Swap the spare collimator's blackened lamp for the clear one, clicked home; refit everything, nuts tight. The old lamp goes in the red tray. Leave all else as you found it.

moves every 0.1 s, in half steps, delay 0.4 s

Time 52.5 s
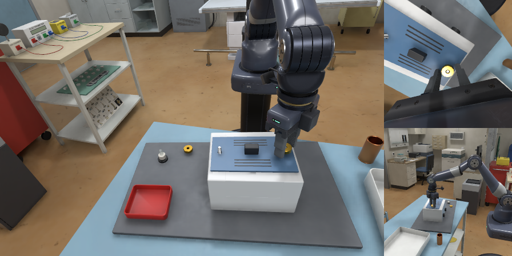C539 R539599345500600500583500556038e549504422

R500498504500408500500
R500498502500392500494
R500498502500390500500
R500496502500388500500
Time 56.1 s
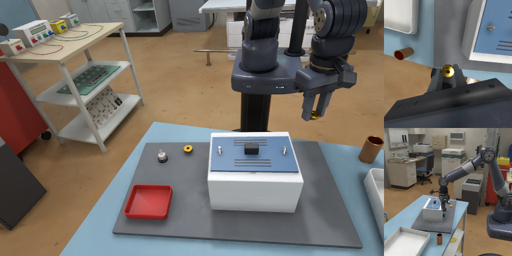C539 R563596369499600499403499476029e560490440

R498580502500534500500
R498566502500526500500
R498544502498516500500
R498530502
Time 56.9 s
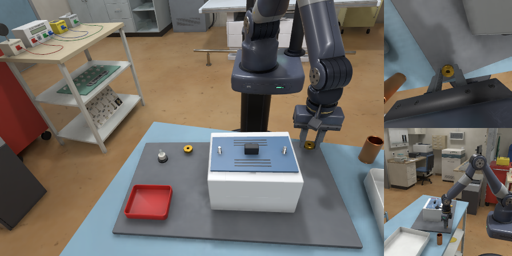C539 R568628374499600500403499526029e564502424

hold
hold
hold
hold
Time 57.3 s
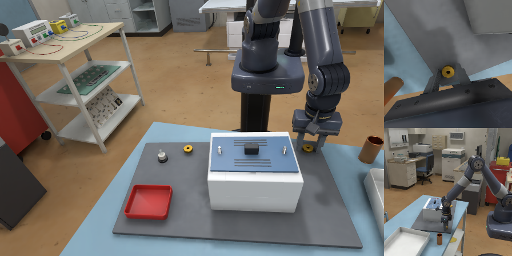C539 R568631374499600500404499527040e564503423

R498500500
hold
R498498500
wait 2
R498476502498500500510
R498450502
R498422502492498500500
R498402498486494502500
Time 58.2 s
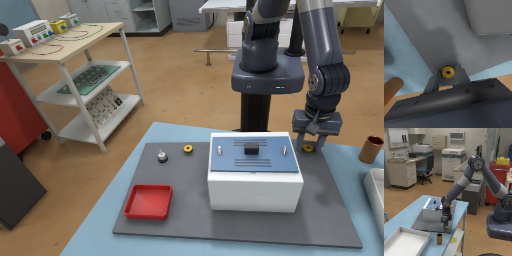C539 R568631373499600500404499527040e564503422

R490394496484494504500
R480398490484494504500
R462406483482494504500
R444416473482494504500
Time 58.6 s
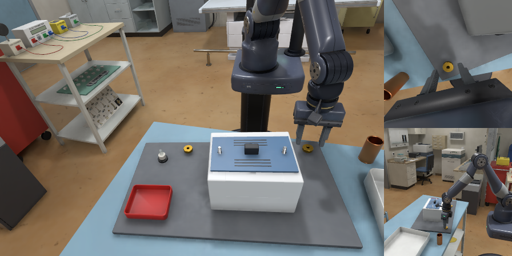C539 R568619373499600495403500526050e563494434

R423438465484494502500
R409460457484494502500
R403480456482494502500
R403492456482494504500
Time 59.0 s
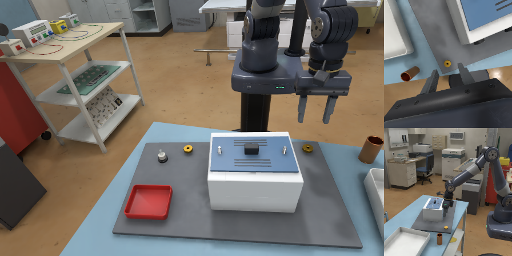C539 R564599371496599484402500521050e560487445

R401496456482496504500
R405498458482496502500
R421500463486496502500
R444502475490496502500
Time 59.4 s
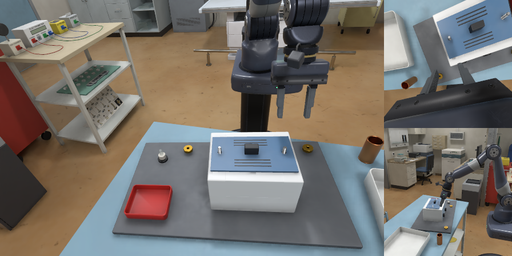C539 R545590362496596472401500517050e554486449

R466504485492498502500
R482504494
R494502498498500500500
hold
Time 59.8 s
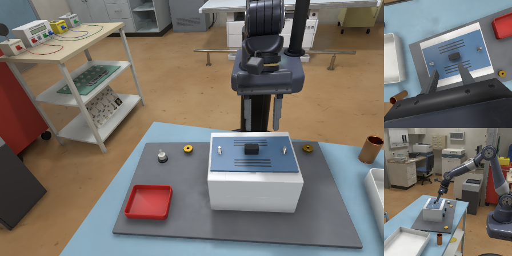C539 R525589353495592460401500513050e546488445

hold
hold
hold
hold
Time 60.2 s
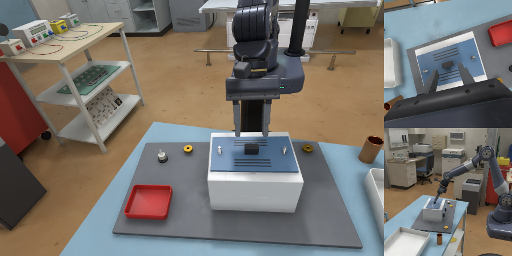C539 R520590351495590457401500512050e544489443

R502498502
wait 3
R498518494
R498536486
R498538482
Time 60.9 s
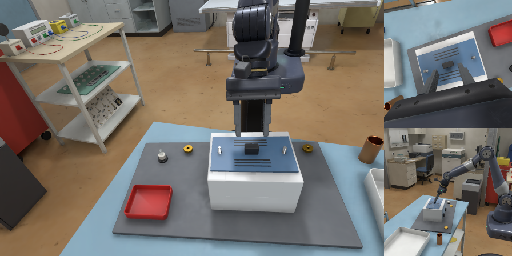C539 R521590351495590457401500512050e544489443

R498530486500498500470
R500516494
R500506498
hold
hold
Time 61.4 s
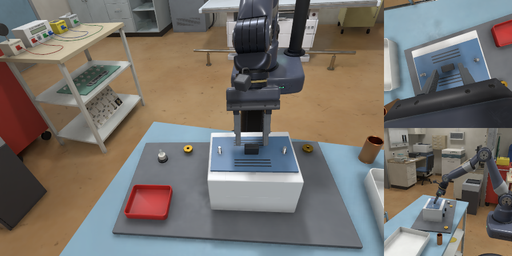C539 R520596348495590457401500512050e543492438

R500484502
R500466502500502500500
R500456500498510500500
R502458500500518500500
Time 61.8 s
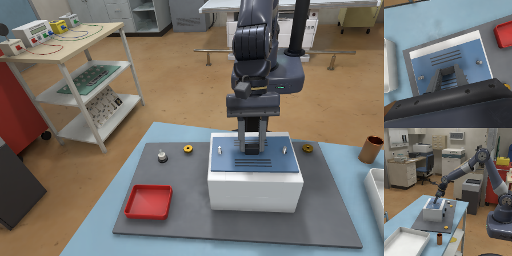C539 R520598347495590457401500512032e542493436

R514468496500526500500
R526478494500532500500
R534488491498536502500
R536494491498536500500
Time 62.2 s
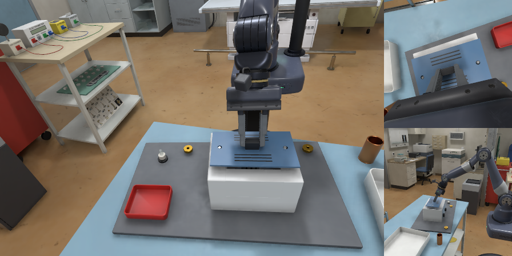C539 R520593347494590457401500515032e543492439

R538498489500536500500
R538498489500538500500
R538498489498538500500
R538498491498536498500
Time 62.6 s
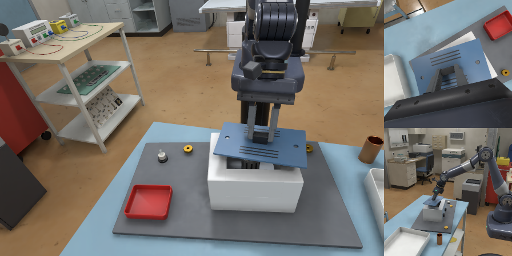C539 R525589345484590460407500537032e548491439

R538496491500536498500
R538496491500538500500
R538498491500538500500
R538498491500536500500
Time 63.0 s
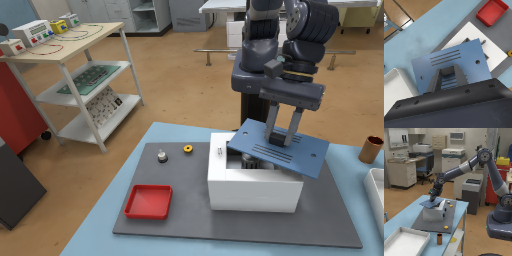C539 R533589342473590466421500561032e554493436

R538496491498536500500
R538498493498536500500
R540498493500536500500
R540498491500536500500
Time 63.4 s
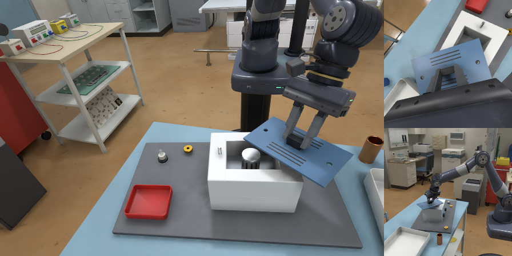C539 R542589340465590475441500581032e559497430

R540500491500536500500
R538504493500536500500
R530514496498536500500
R522528498498536500500
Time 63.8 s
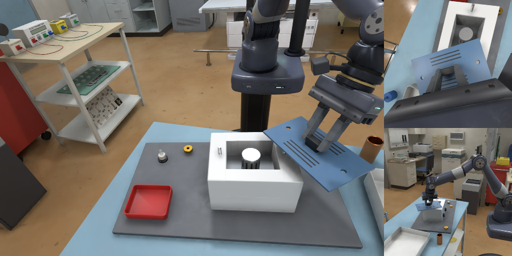C539 R551589338459590485465500594032e565502424

R512546502500532500500
R504560504500524500500
R498578504500514500500
R498594502
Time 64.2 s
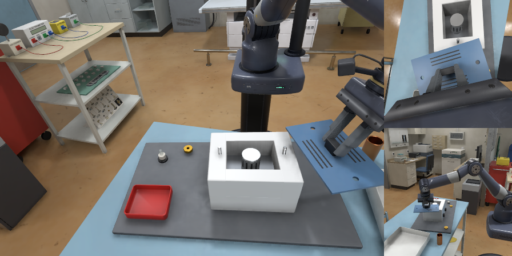C539 R559591336457590497493500600032e570510417

R498598502
R500592502
R500570502
R500544502
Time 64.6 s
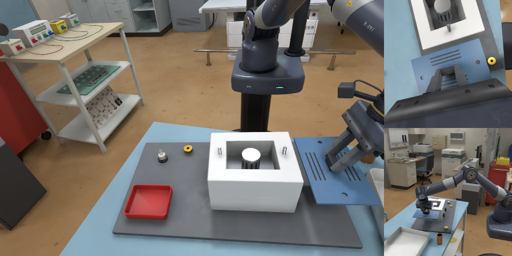C539 R561604336457590505512500599032e571520410

R498524502
R498518502500500500513
hold
hold
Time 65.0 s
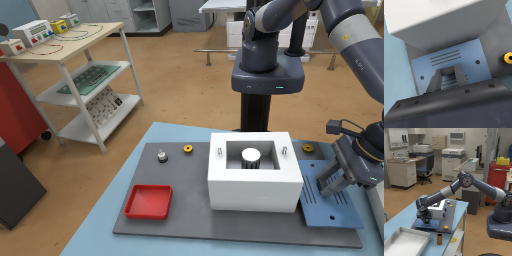C539 R560624335457590505512500599032e573529405

hold
hold
hold
hold
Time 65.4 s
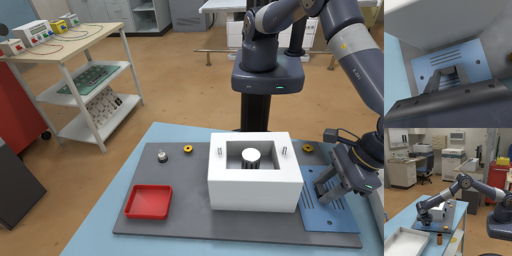C539 R560629335457590505512500599045e573532404

hold
R496498504
hold
R498498502
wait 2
R498472502
R498442502500496500518
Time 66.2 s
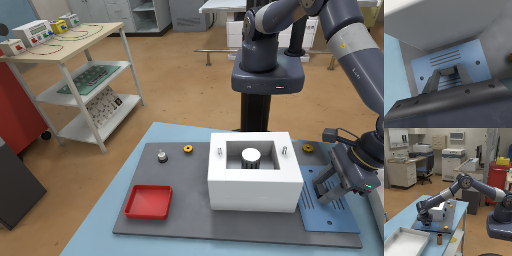C539 R560629336457590505512500599045e573532404

R498418500498476498500
R500404498500454498500
R500396496500442500500
R494398498500438500500
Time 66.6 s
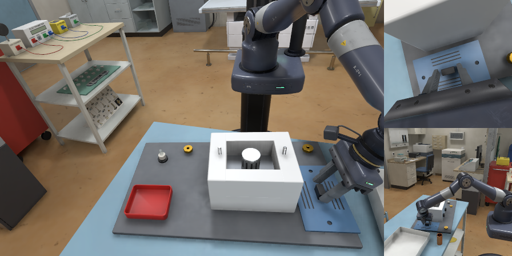C539 R560625335457590505511500599045e573531404

R476404504500436500500
R452420513500438500500
R430450519500438500500
R414476525500436500500
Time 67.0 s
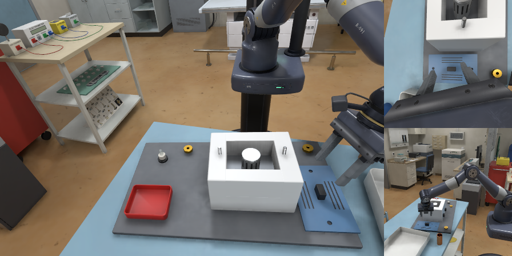C539 R560605334458590490477500597063e571515413

R406494530500436500500
R408498530500438500500
R410500529500440500500
R414504529500442500500
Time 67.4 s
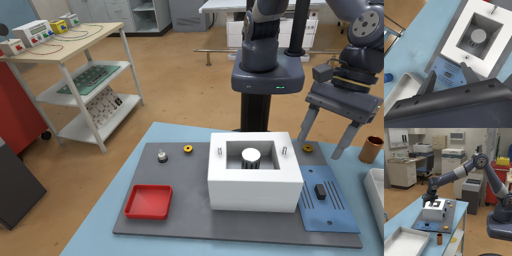C539 R549591337468590471434500575063e563499427

R432512523500450500500
R450520517500458502500
R474520510500472502500
R490514506500486500500
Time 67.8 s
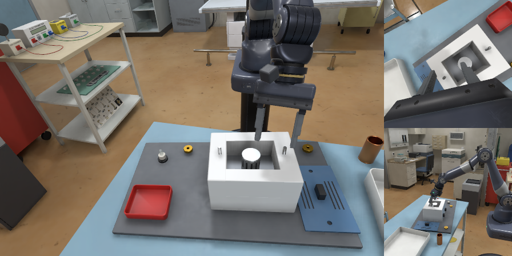C539 R529590344484590460408501539063e551492437

hold
R500502502
hold
hold
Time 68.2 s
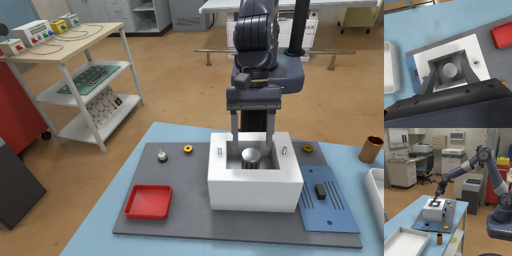C539 R520594347495590457401500513063e543492438

hold
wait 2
R502498500
hold
hold
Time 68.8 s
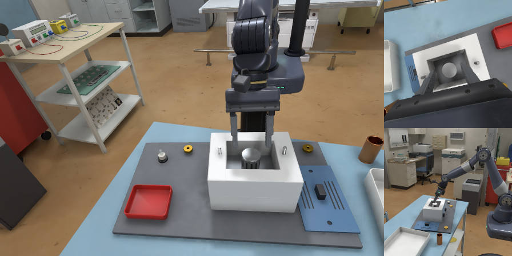C539 R520595347495590457401500512063e543492438

hold
R500528502
R500554502
R500558502
R500544502500500500474
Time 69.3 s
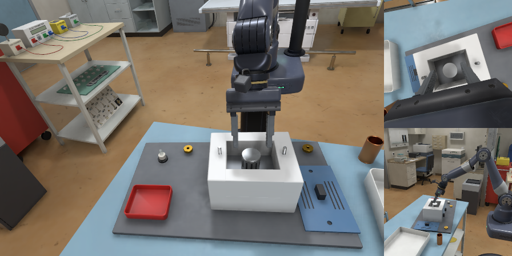C539 R520595347495590457401500512063e543492438

R500526502
R500510502
hold
hold
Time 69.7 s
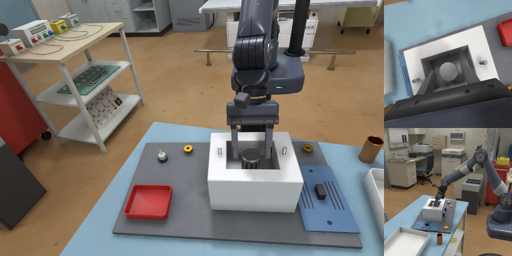C539 R520605347495590457401500512063e541496433

hold
R498480502
R498458502
R500432502
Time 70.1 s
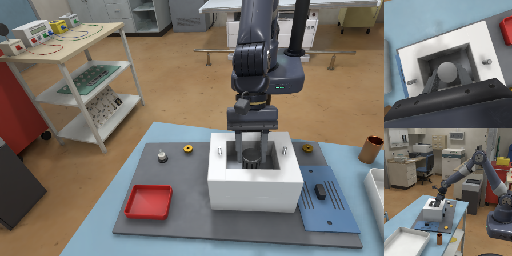C539 R520608347495590457401500512043e541497432

R496416504500502500500
R472414508500506500500
R444428517500508500500
R418460523500508500500
R402486528500510500500
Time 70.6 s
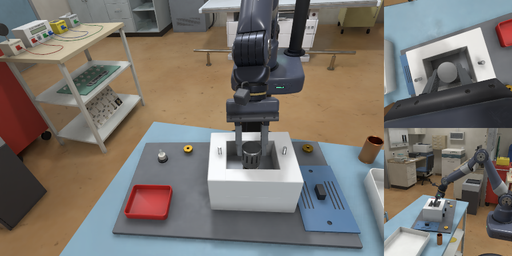C539 R520600347495590457401500512043e542494436

R396498528500510502500
R396500530500510502500
R394502530500510500500
R398510528500510500500
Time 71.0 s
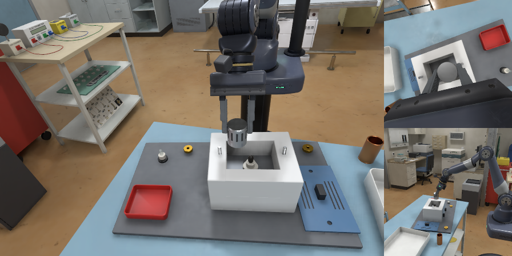C539 R509585350493590457401501517043e540490443

R420538523500510500500
R444570517500510502500
R472594510500510502500
R492602504500508500500
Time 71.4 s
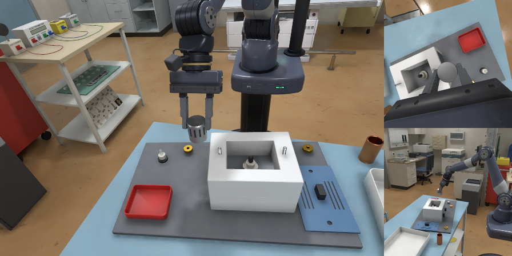C539 R486585356490590458403500525043e531492444

R500604502500508500500
R500594502500508502500
R500570502498506502500
R502548502
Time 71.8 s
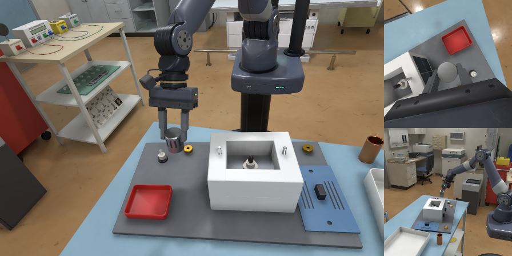C539 R473599360487590459405500532043e523497440

R502530502500502500500
R502518502500500500515
R500508502500500500500
hold
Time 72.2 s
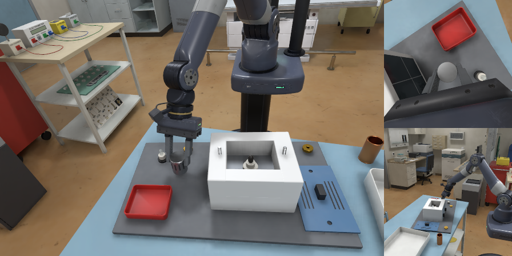C539 R473619360484590460407500537043e518506432

hold
hold
hold
R500472500
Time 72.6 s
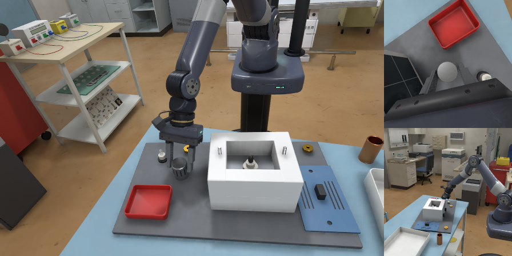C539 R473624360484590460407500537057e517509429

R500444500500498500480
R502414502500496500500
R506398502500492500500
R522394496500488500500
R544400489500488500500
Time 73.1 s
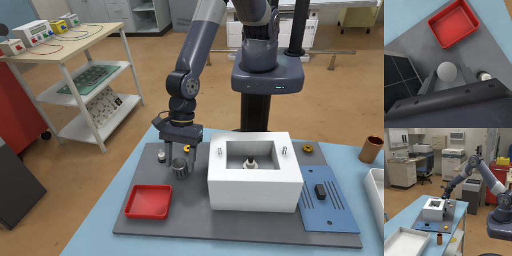C539 R473622360484590460407500537058e517508430

R572430481500488498500
R594458476500488498500
R606482472500488500500
R612494470500486500500
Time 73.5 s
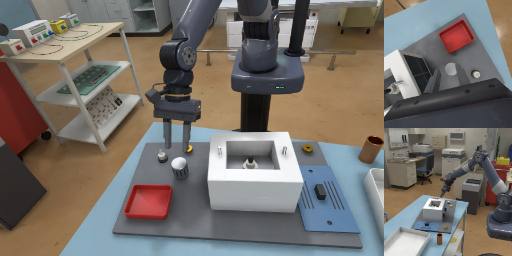C539 R475602360486590459405500532038e523498438

R612500470500486500500
R606502474500488500500
R586512481498490500500
R558522485498492498500
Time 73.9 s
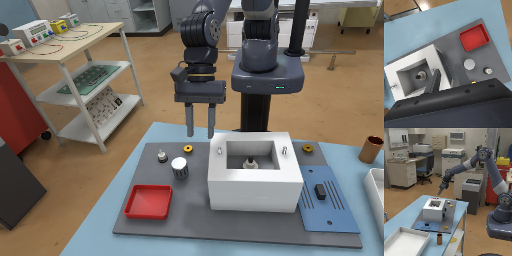C539 R494591354490590458403500523038e534492442

R530522494
R510516498500498500500
hold
hold
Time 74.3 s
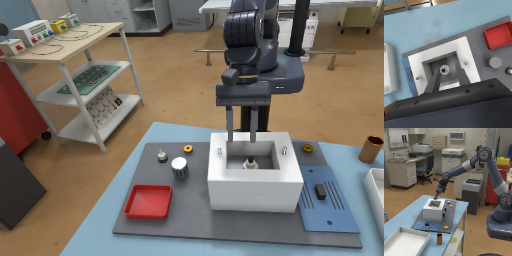C539 R516592348493590457401499514038e542492439

hold
hold
R500516502
R500536502
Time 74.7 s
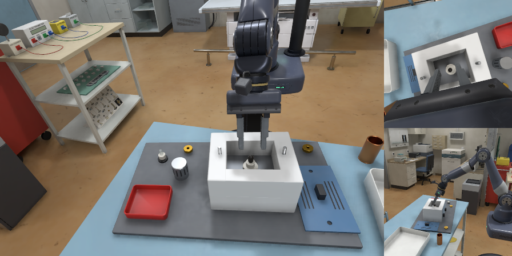C539 R520596347494590457401500512038e543493437

R500552502
R500554502
R498544502
R498528502500500500472
R500514504
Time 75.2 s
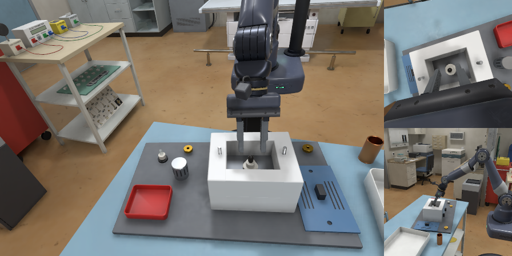C539 R520600347495590457401500512038e542494435

R500506502
hold
hold
R500494502
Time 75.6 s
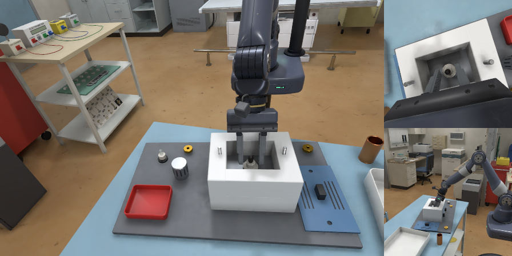C539 R520610347495590457401500512032e541498430

R500486502
R500478502
R500470502
R500464502
